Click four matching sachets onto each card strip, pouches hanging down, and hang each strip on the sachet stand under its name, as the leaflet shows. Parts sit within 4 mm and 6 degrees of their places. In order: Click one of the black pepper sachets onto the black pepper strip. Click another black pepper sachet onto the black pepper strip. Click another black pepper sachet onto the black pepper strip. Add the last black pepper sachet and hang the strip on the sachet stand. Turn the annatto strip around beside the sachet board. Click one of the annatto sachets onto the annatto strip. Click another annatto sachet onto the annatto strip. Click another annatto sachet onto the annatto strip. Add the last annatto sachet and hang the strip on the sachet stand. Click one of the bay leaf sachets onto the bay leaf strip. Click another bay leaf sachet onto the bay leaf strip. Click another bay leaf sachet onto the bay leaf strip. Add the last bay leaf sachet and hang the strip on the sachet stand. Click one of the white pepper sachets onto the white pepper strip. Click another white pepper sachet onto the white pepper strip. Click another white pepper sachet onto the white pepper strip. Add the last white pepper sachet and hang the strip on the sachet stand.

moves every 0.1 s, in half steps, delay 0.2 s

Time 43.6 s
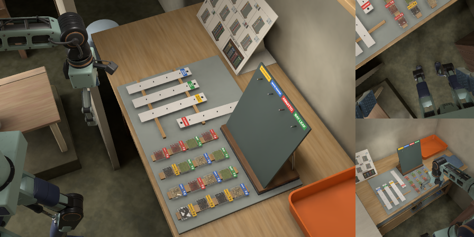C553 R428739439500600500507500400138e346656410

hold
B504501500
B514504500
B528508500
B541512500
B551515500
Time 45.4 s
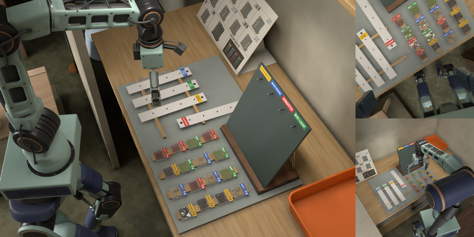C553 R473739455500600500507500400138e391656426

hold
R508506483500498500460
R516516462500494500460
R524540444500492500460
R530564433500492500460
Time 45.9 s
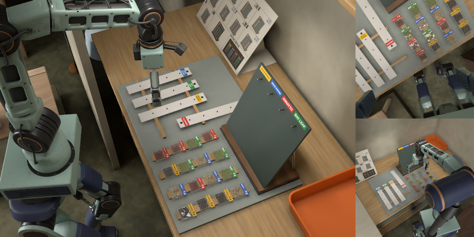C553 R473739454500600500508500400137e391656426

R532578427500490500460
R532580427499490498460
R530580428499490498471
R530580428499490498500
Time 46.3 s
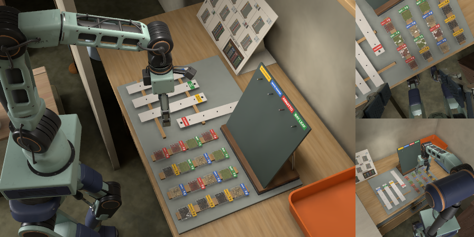C553 R479752440499600500514500401086e398656424

R531582430499490498500
R529582431499490498500
R529582431499490498500
R530582433499490498500
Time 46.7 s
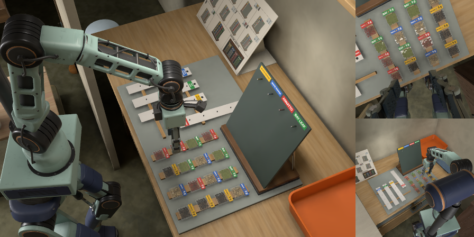C553 R486770424499600500522500402057e409658418

R530584433499490498500
R530582433499490498500
R530582433499490498500
R528580438499492498500
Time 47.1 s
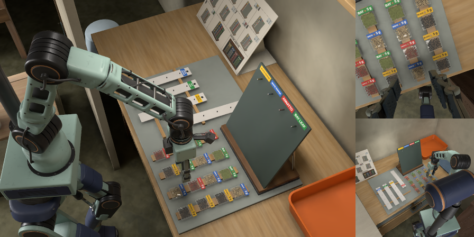C553 R492789409499600500529500404057e423664410

R521568452499494498500
R515550469499494498500
R507526486
hold
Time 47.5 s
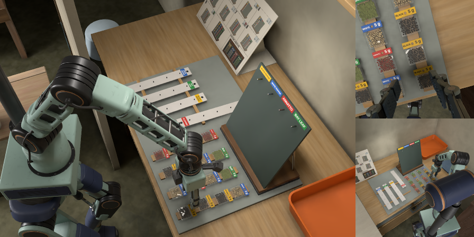C553 R497806395499600500536501407057e436673401

hold
hold
hold
R499512492
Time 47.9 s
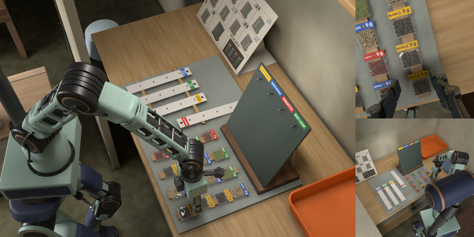C553 R498809394500600500537500407057e438675399

R496526486500498500500
R498528490e511514484
R498522496e510512487
R499518498
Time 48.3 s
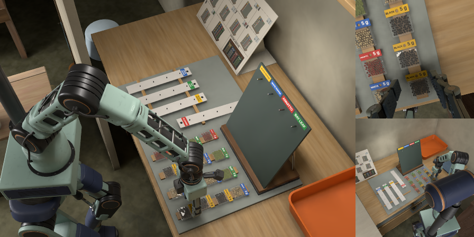C553 R497812392500600500538500407057e440676398

R499518498
R500512500
hold
R500500500
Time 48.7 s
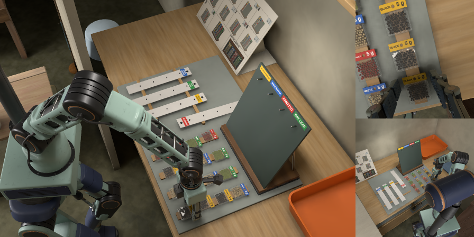C553 R497816391500600500538500408057e442679396

R500500500500500500474
hold
hold
hold
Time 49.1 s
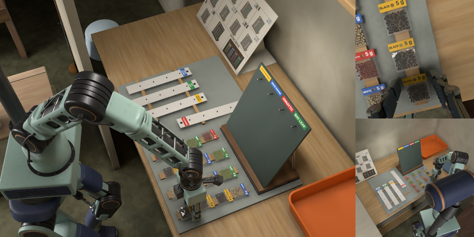C553 R497817391500600500538500408053e442679396

hold
hold
R499498503
R493486514
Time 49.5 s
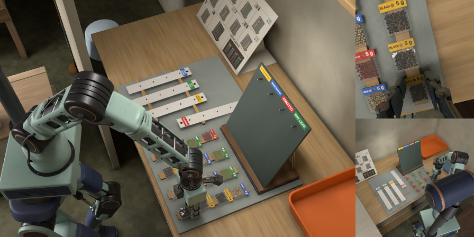C553 R497817391500600500538500408037e442679396

R484472533
R470470563500500500495
R461478587
R455484598
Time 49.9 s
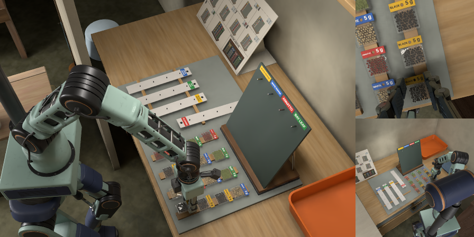C553 R495813397500600500538500407036e440676398

R455488602
R454492600
R453494599
R454494600
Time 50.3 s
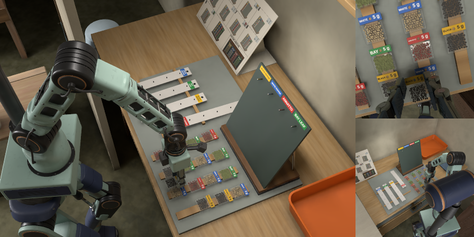C553 R487810416501600500538499407036e434670410

R455494602
R454496600
R454496600
R454498600501502502500
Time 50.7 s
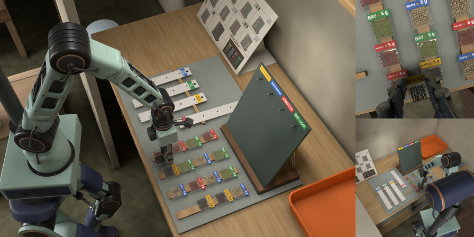C553 R476808440501600499538499407036e430666421

R456498600
R455500602
R456502600
R459504601
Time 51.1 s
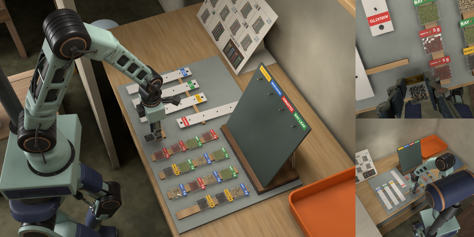C553 R466808463500600499537499407036e427665432

R461506597
R474512576
R485516552
R496510526
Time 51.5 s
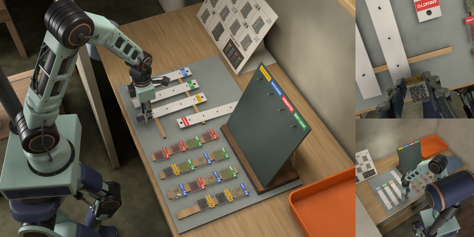C553 R458809484500600499537499407036e426667444

hold
R500500500
hold
R503502501e508502494
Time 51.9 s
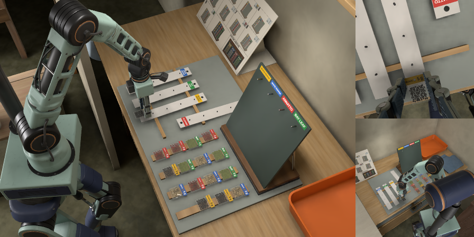C553 R457811489500600500537500407036e428669448

R518504505
R530510509
R527512508
R518510507
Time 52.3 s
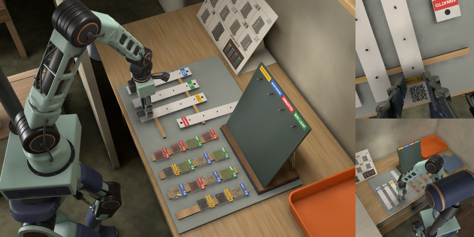C553 R460812490500600500537500407036e430670448

R511510504
R505512502
R503514501
R500516500
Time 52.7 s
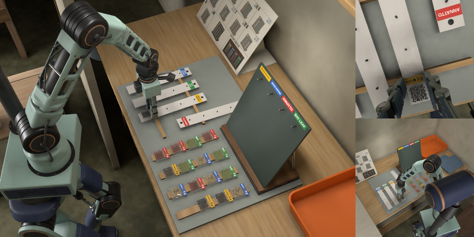C553 R463814491500600500537500407036e433673449

R500520500
R499530498
R500528500
R500524500
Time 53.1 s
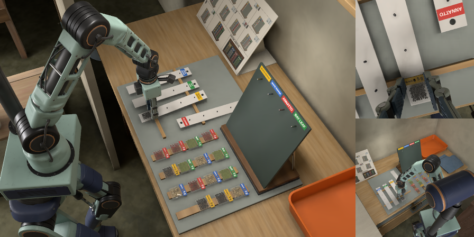C553 R463816491500600500537500407036e435674450

R502508499
R502492499
R502490499
R497492499
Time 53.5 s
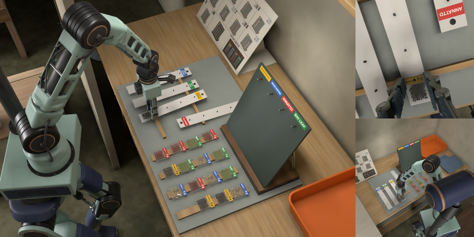C553 R464816491500600500537500407036e435674450

hold
hold
hold
R500504500
R502508499500500500521
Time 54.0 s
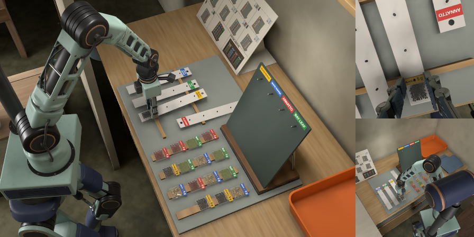C553 R463814491500600500537500407036e434673450

hold
hold
hold
hold
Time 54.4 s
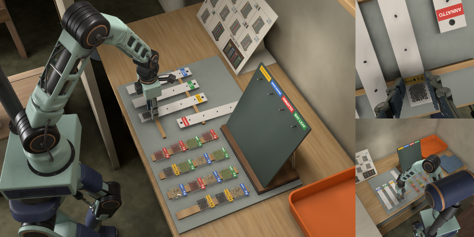C553 R464815491500600500537500407044e434674450

hold
R499498498
R505484487
R511472469
R520470439
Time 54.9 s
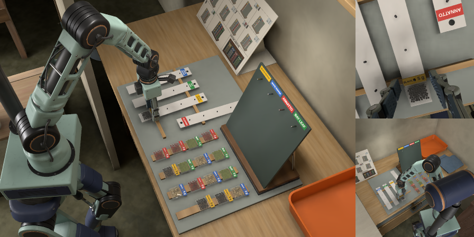C553 R464815491500600500537500407057e434674450

R531476415
R537482404
R536486402
R535490400
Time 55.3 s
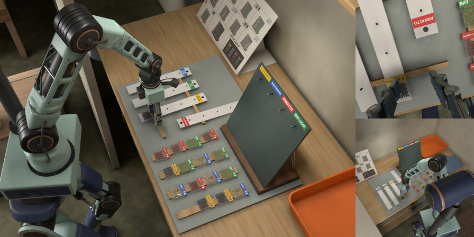C553 R468809478500600500537500407057e431669440

R535492400
R535496400
R535500400
R536504402
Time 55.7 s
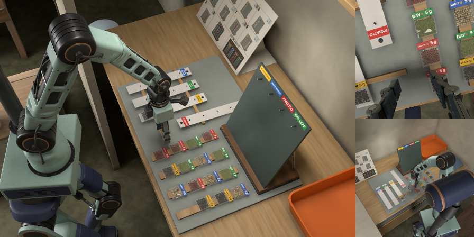C553 R475807457500600500537500407057e430667429

R532510408
R523522431
R514530461
R507520486
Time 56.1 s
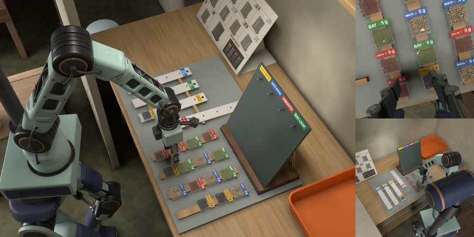C553 R482808435500600500537501407057e432667419

R501506497
hold
hold
R500512500
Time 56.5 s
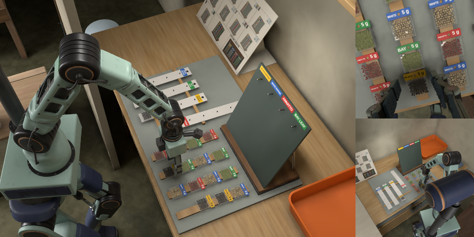C553 R484812430500600500537500407057e436670417

R499524498500498500500
R499526498
R499518498
R498510501
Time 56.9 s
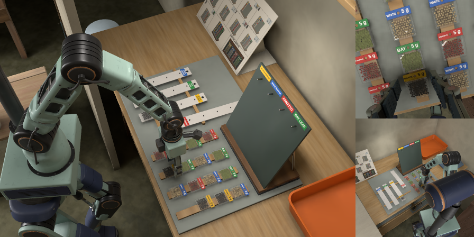C553 R484814430500600500538500407057e437671417

hold
R500502500
R502500499499500498474
hold
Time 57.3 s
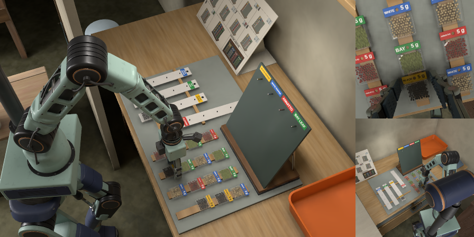C553 R483817430500600500538500407057e439672417

R500500500500500500500
hold
hold
hold
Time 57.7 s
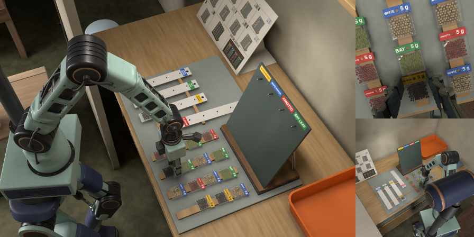C553 R484817430500600500538499407045e439672417

R499498503
R496484515
R492470532
R485470561
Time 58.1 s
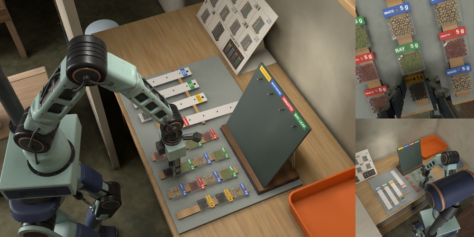C553 R483817430500600500538500407036e439672417

R479476588
R476482602
R475488604
R477494604
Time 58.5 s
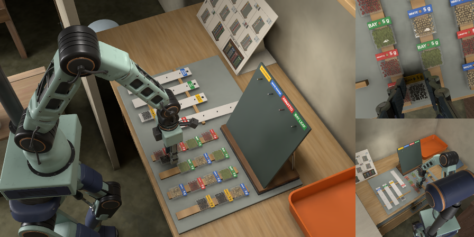C553 R481811442501600499538499407036e434669424

R477496604
R477496604e504510540
R478498605503500501500
R481504602
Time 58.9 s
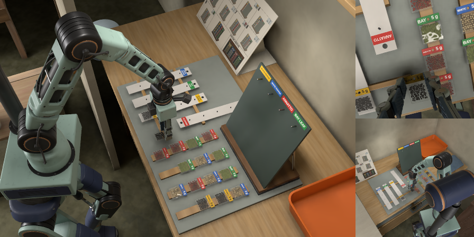C553 R476809465500600499538499407036e433669435

R482508599
R491512576
R499516548
R501512523
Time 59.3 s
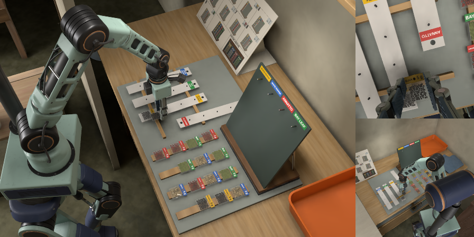C553 R472809488500600499538499407036e435673446

hold
hold
R501500497
hold
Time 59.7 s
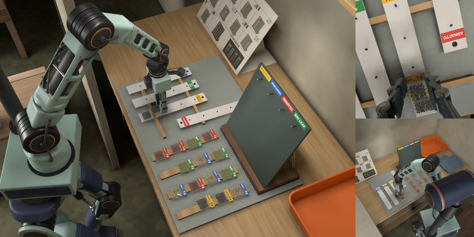C553 R472812495500600500538500407036e437675450

hold
R513504505
R523508508
R520508507
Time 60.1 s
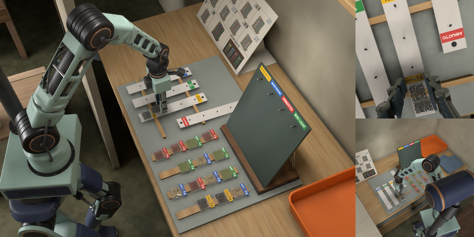C553 R472812495500600500538500407036e437675450

R512506503
R508506503
R507510501
R504514500
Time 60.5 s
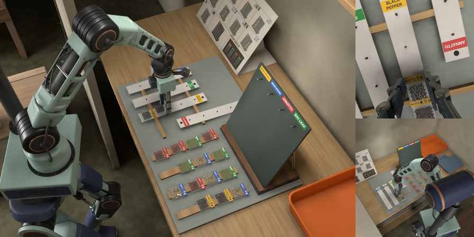C553 R476813496500600500538500407036e439678451

R500518500
R500528500
R500528500
R500528500
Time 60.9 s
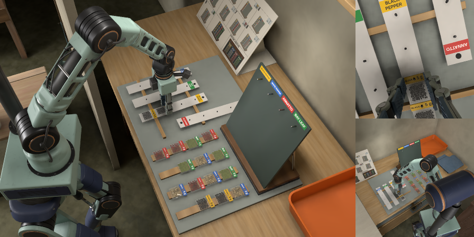C553 R477816496500600500538500407036e441679452

R500524500
R498506501
R498490501
R498488501
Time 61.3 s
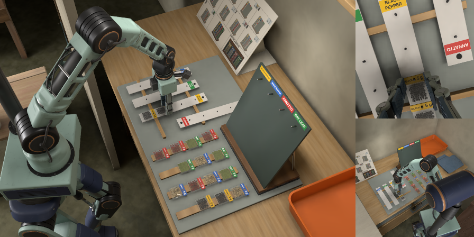C553 R477816496500600500538500407036e441680452

R500490500
hold
hold
hold
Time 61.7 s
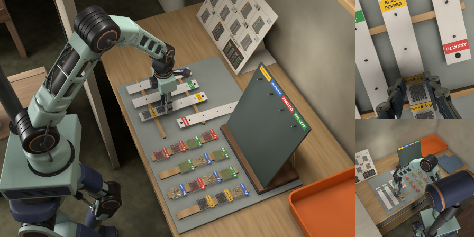C553 R477814496500600500538500407036e440679451

R500504500
R500508500500500500521
hold
hold
hold
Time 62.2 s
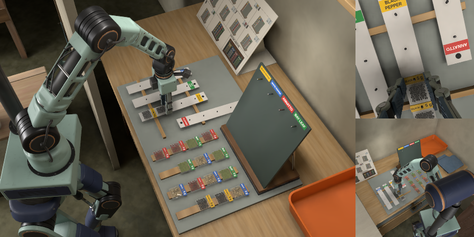C553 R477815496500600500538500407038e440679452

R499496498
R503478492
R508458479
R519454448
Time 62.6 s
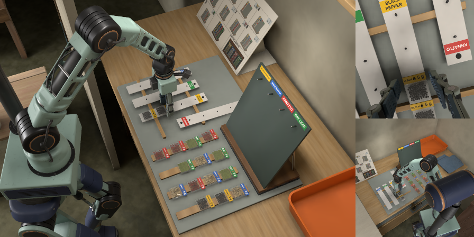C553 R477815496500600500538500407057e440679452

R531464419
R539478403
R541488397
R541494397
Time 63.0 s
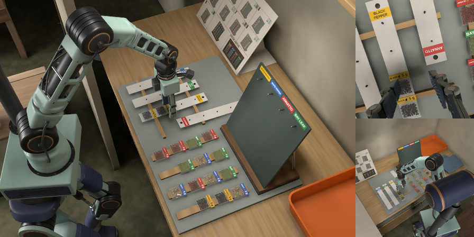C553 R481806486500600500538500407057e437673443

R542498395
R543502397
R541504397497502499500
R541504397
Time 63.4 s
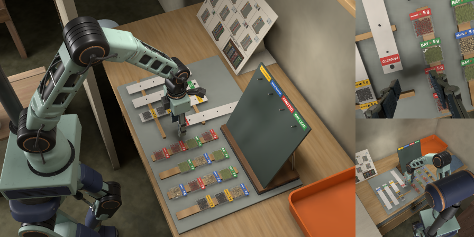C553 R489805463500600501538501407057e437671431

R541504397
R540508396
R539510398
R541510397e518518446
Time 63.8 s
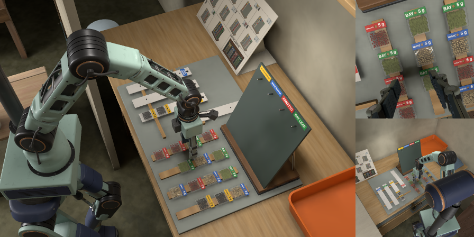C553 R498805440500600500537500407057e440672421

R541510397
R540512400
R537514404
R528518425
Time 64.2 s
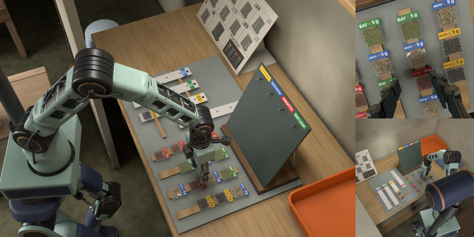C553 R506807417500600500537500407057e444676409

R521518447
R512512473
hold
hold
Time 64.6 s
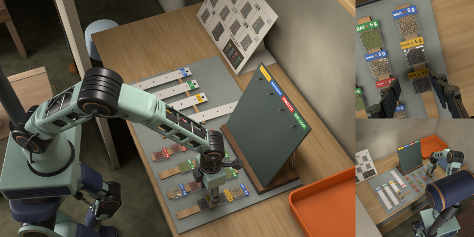C553 R512811400499600500537500407057e448682401

hold
R498512501
R498524501500498500500
R499526503
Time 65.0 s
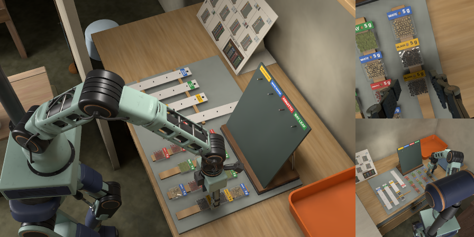C553 R513812399500600500537500407057e448682401

R501520502
R500512500
hold
hold
